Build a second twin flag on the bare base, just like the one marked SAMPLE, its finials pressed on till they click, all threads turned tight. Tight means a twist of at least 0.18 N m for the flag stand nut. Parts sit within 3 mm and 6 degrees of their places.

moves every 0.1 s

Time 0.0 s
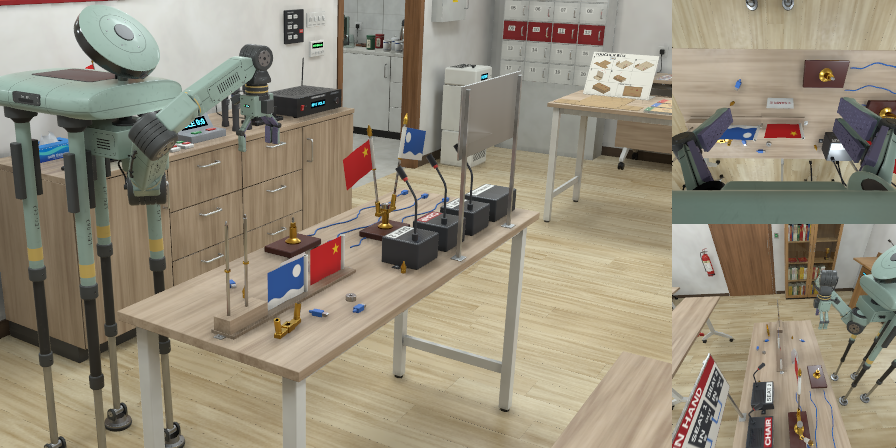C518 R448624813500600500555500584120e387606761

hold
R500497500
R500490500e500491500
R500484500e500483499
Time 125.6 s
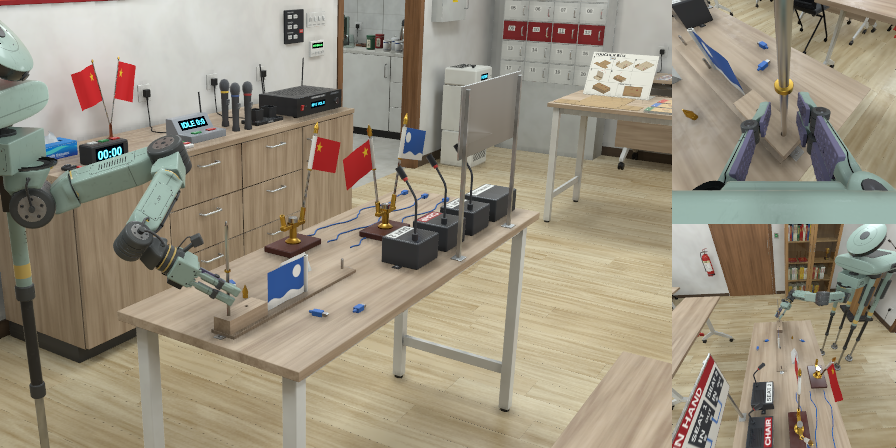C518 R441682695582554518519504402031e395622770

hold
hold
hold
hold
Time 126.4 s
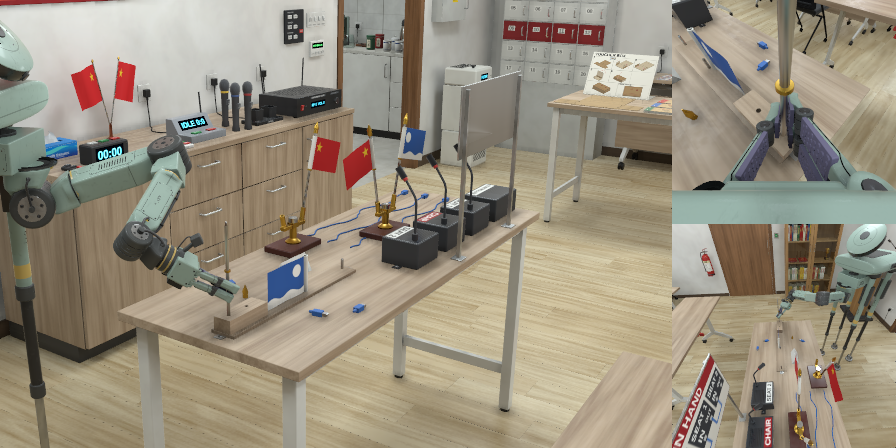C518 R441682695582554518519503402006e395622770

hold
R500494500
R500487500
R500479500
R500476501
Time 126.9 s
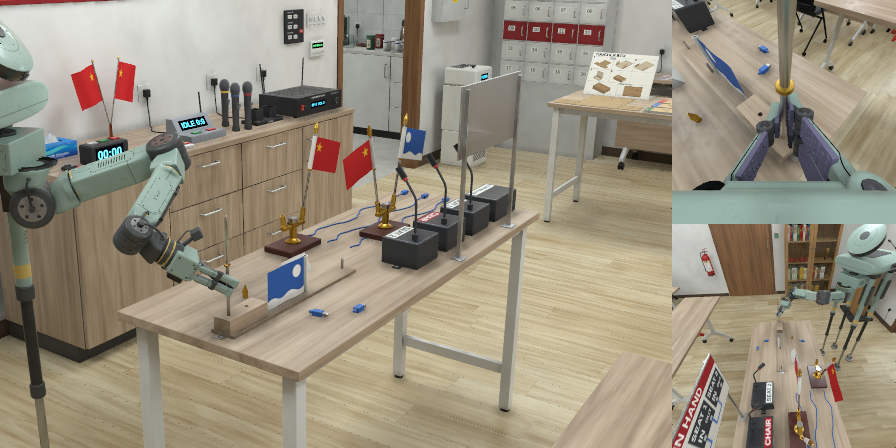C518 R441677695582554518519504402006e394620771

R501478506
R502482513
R504484526501500499500e493498528
R506485540502500498500e490504542
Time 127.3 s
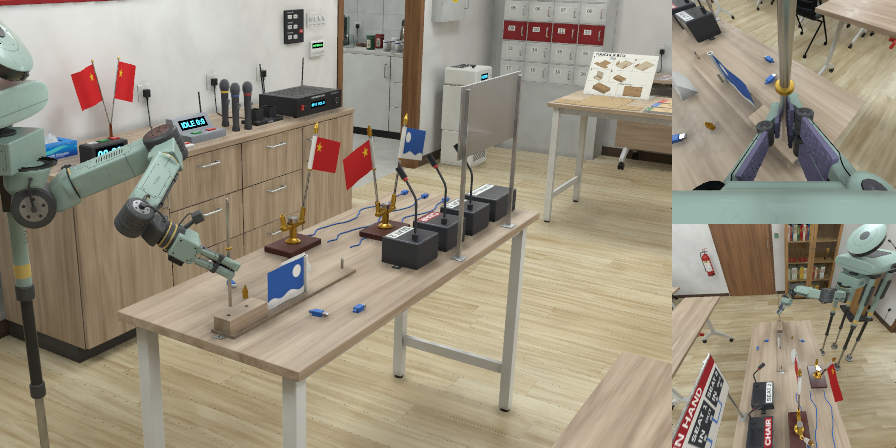C518 R441669701582554518519504402006e391616778

R508486552502500498500e483500551
R509487558503500498500e476497553
R509486560504500497500e475508556
R509488562504500497500e470510555
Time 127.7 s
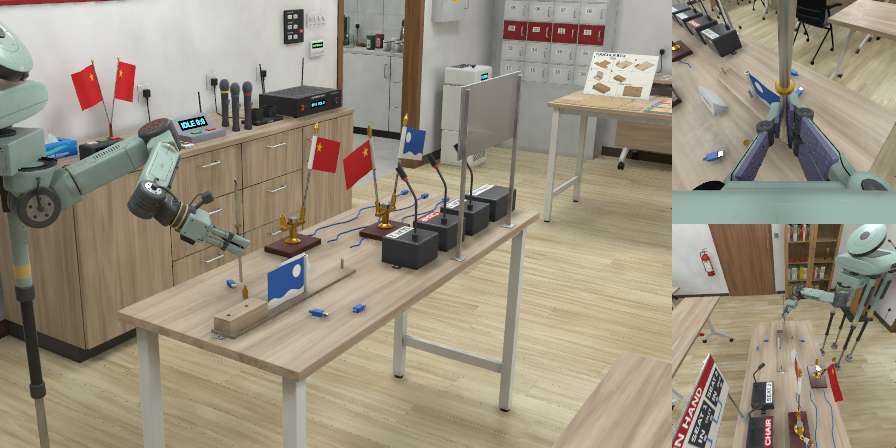C518 R445663725584550520519508402006e382618801

R509488562504500497500
R509488561504500496500
R509488561504500496500
R509489562504500497500
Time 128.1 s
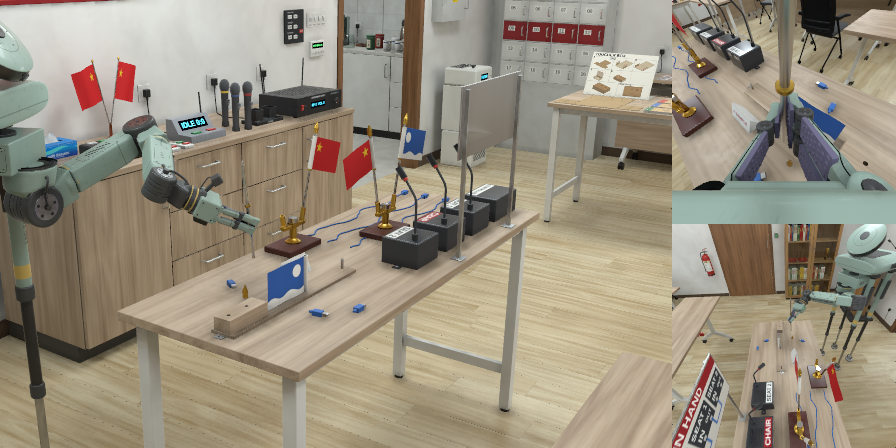C518 R449658751587545522519512403006e365619822

R509489561503500497500e453500535
R509488561503500497500e452501531
R509488561503500497500e454504526
R509489562503500498500e455506522
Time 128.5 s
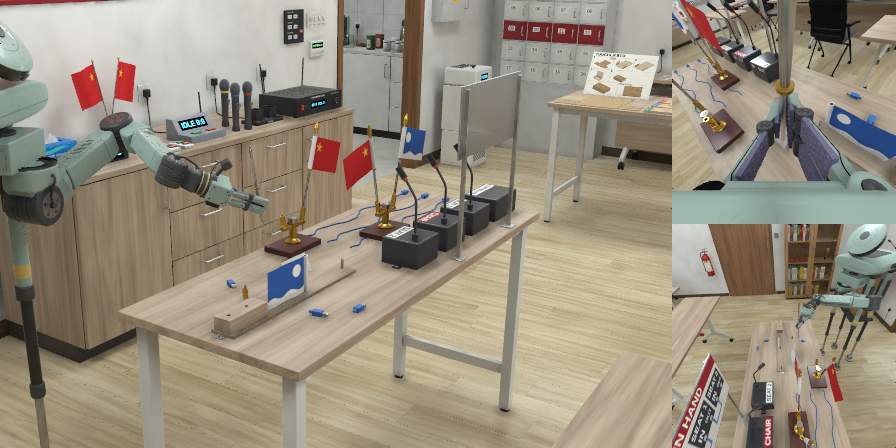C518 R452653777588540524519516403006e345620835

R509492562e458506518
R509495561501500499500e462507515
R509497562e465508513
R508498562e470507509
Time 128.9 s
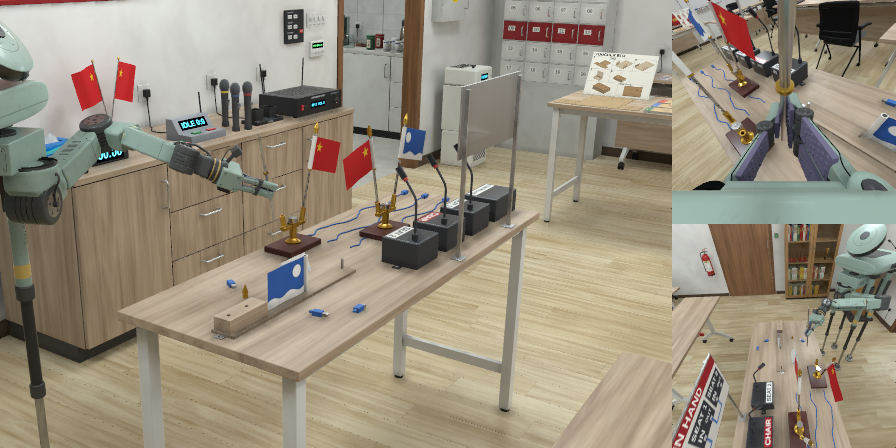C518 R456650804589539525519518403006e329622842

R507498556e475506507
R506497547e482503504
R504498534
R502499521
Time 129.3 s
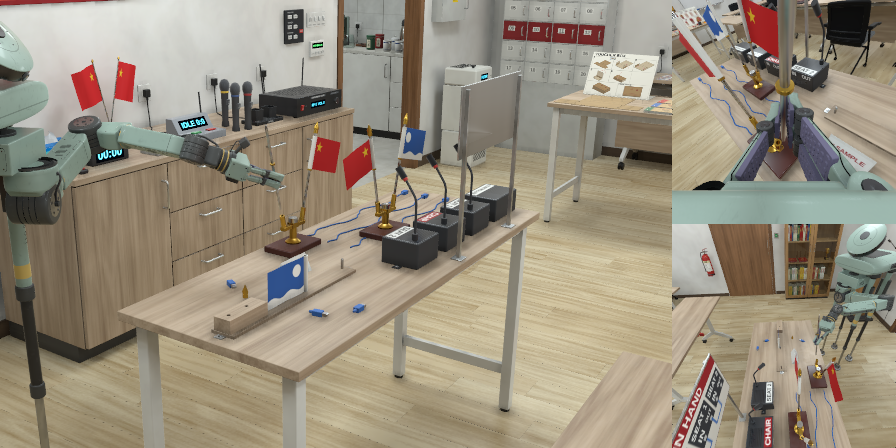C518 R459649824589539525519518403006e321624843

R501500510
hold
hold
hold
R500500500
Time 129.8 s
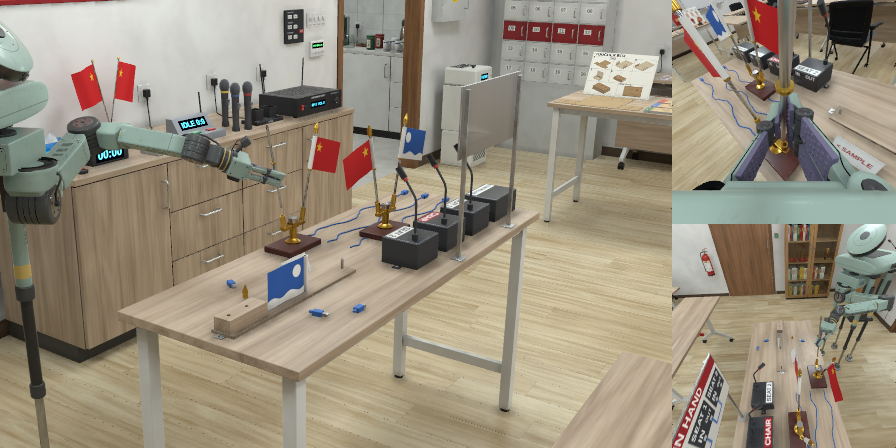C518 R459650827589538525519518404006e320624844

hold
hold
R500506501499501500500
R500511501498501500500
R500512502
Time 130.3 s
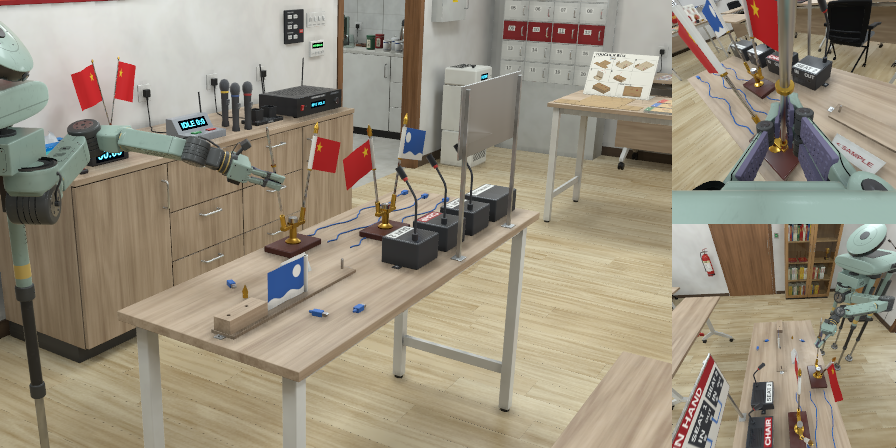C518 R459653828589539524519516403006e320626844

R500510501
R501509501
R501507501
R501506501
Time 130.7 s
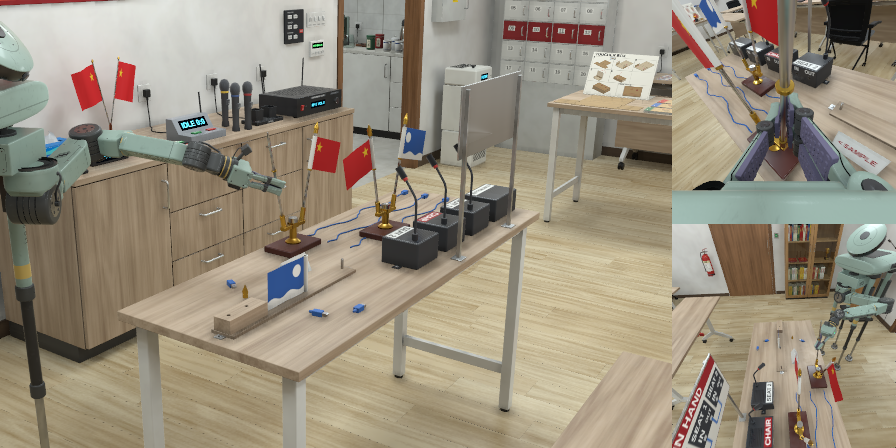C518 R460656828589539523519516403006e320630845

R500504501e500499500
R500502501
hold
hold
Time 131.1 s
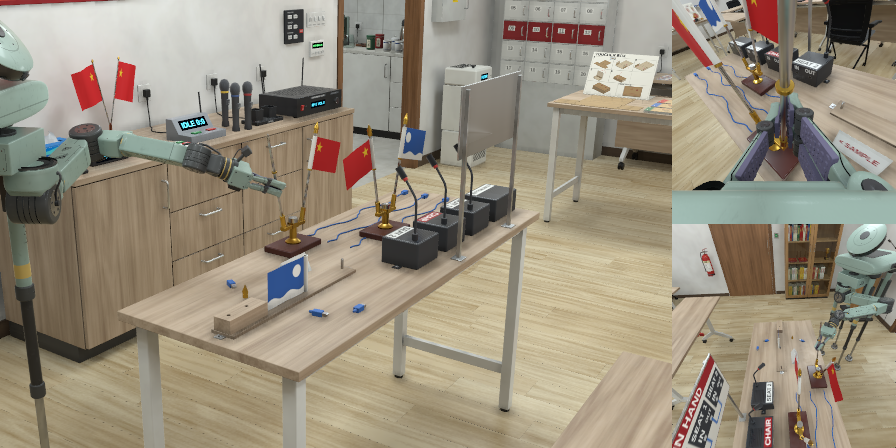C518 R460657828589539524519516403006e320630845

R501504501
R501508502
R502512502
R502513503
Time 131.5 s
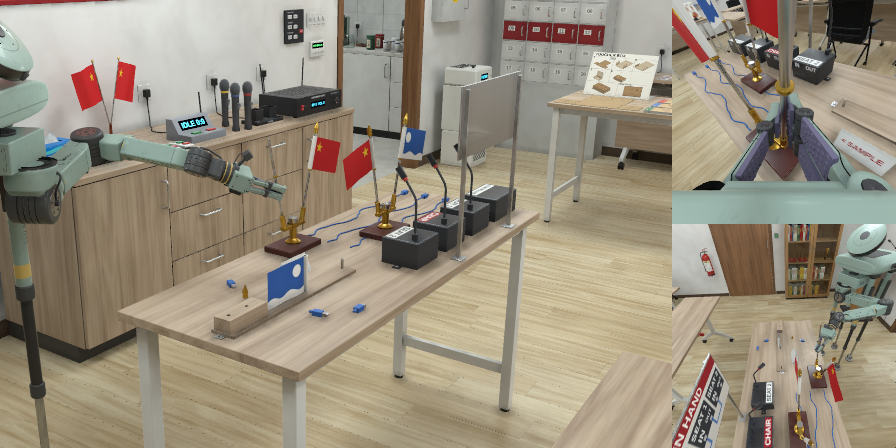C518 R460661829589539523519516403006e321632846

R502512502
R501509502
R500505501
hold
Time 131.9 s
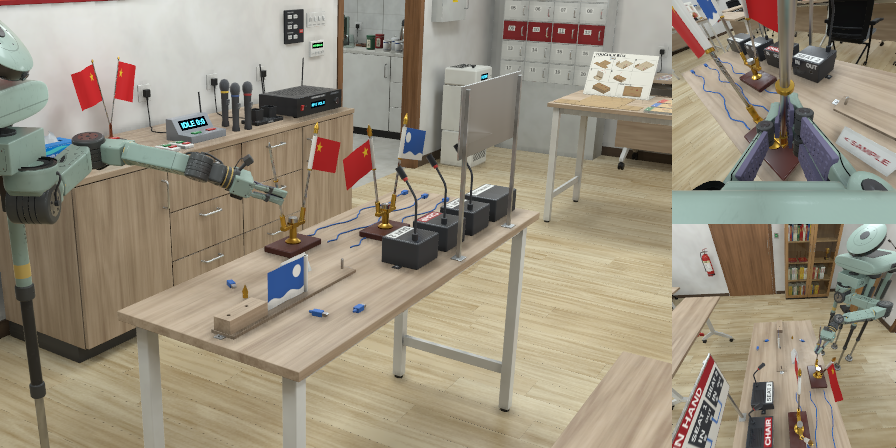C518 R461663830589538523519516403006e321636846

hold
R500503501499500501530
hold
R500501500
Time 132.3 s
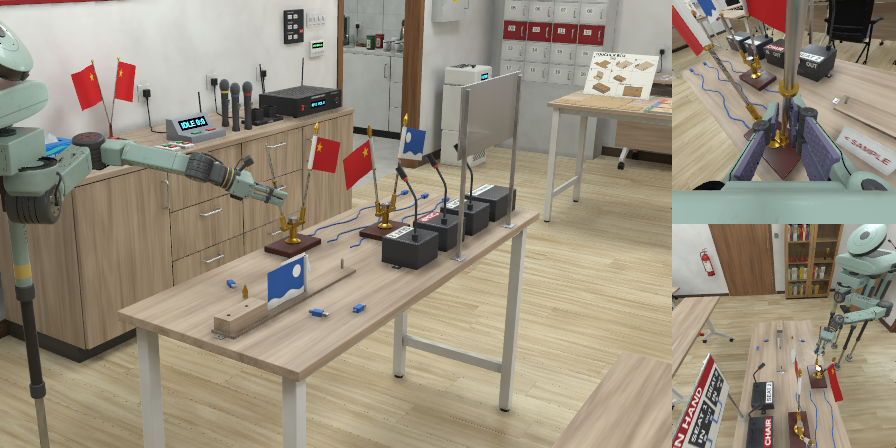C518 R461664830589539523518515403016e321636846

hold
hold
hold
hold
hold
